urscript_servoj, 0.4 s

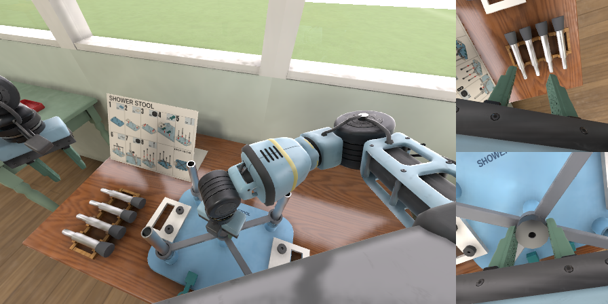R joints 100 21 -103 117 71 -82 -38, 349 -49 130, 1 -2 -100, -69 -73 1, 42. L joints 100 50 -67 97 -96 104 -106, 518 298 303, -1 -1 -100, -48 88 0, 45. Torso joints 442. Base. Camera 171 -19 653, 65 -16 -74, -24 -97 0
servoj([1.7391, 0.3720, -1.7953, 2.0388, 1.2359, -1.4229, -0.6642]) # right
rq_move(158) # right
servoj([1.7512, 0.8677, -1.1723, 1.6879, -1.6709, 1.8213, -1.8580]) # left
rq_move(151) # left
set_torso([0.442])
set_base([0.000, 0.000, 0.0000])

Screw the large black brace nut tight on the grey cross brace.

servoj([1.6278, 0.3888, -1.6865, 2.0422, 1.1774, -1.5189, 0.2790]) # right
rq_move(180) # right
servoj([1.7495, 0.8690, -1.1726, 1.6894, -1.6712, 1.8201, -1.8580]) # left
set_base([0.000, 0.000, -0.0001])
